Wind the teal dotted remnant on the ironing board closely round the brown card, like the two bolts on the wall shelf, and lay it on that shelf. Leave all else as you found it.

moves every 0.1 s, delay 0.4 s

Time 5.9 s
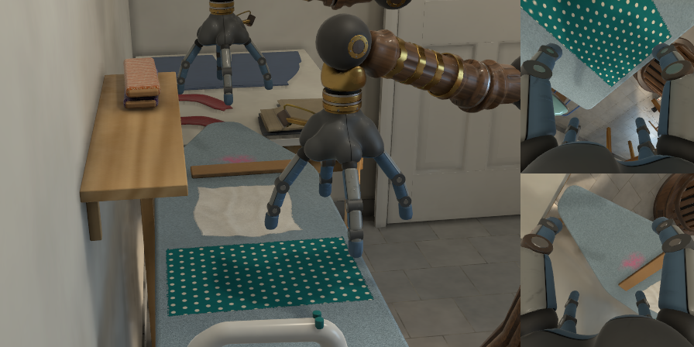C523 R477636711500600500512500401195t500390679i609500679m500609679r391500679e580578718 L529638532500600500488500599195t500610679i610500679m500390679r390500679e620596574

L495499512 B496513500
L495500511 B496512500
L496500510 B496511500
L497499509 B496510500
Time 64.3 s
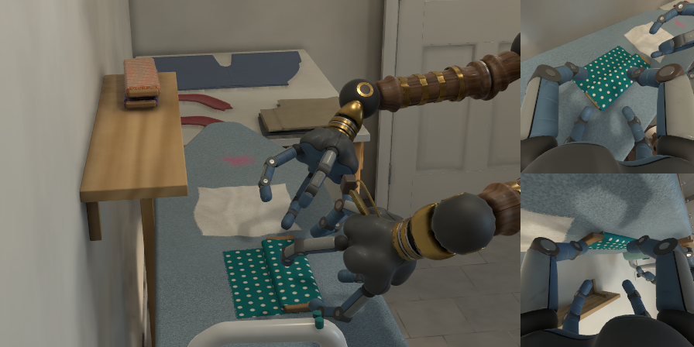C523 R515656573451550429529433432100t500441679i560500678m500560679r440500679e648602653 L521656520435550557512433573100t500560679i560500679m500441679r440500678e655602533

R501504499 L501504501
R501508497 L501508501
R501508496 L500508502
R501506496 L500505504
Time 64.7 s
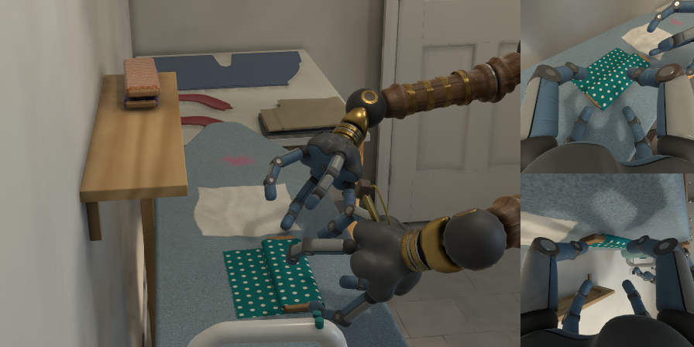C523 R515657573449548428533434433100t500441679i560500678m500560679r440500679e649602653 L522657520434548557515434573100t500560679i560500679m500441679r440500678e656602532

R502504496 L500503505
R502501496 L501502506
R502500495 L501501507
R502500495499500500500t500499500 L500500507502501500500m499499500
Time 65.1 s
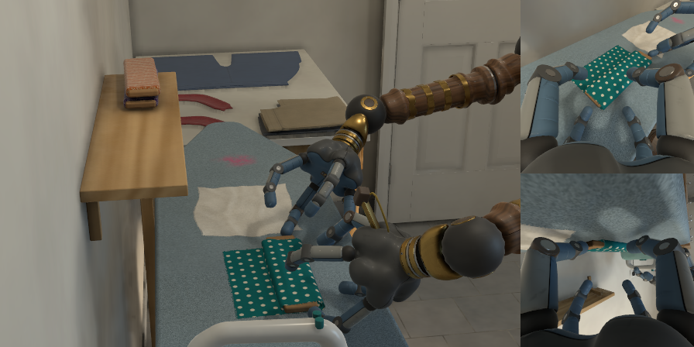C523 R515660571449548428532433433100t500441679i560500678m500560679r440500679e648602653 L521660521434548557515434573100t500560679i560500679m500441679r440500678e655602533

R501499499493500499500 L500499502508501501500m498499500
R501498503487499498500 L501498498514500502500
R500496505484499497500 L501496496517500502500m495501500
R499494506484500496500 L500495496517501501500
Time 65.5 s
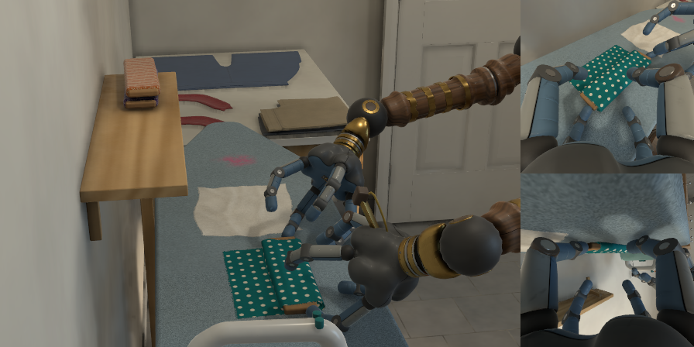C523 R515661570449547428533433433100t500440679i560500678m500560679r440500679e647602653 L521660522434548558516434573101t500560679i560500679m502440679r440500678e656602532

R496491504488500491500 L496493498514501494500m493500500
R494489501494500485500t500502500 L493490500511501486500m492500500
R493489500497500481500 L492490500509500483500m492501500
R493489500497500481500t500504500 L493490500507499482500m492503500
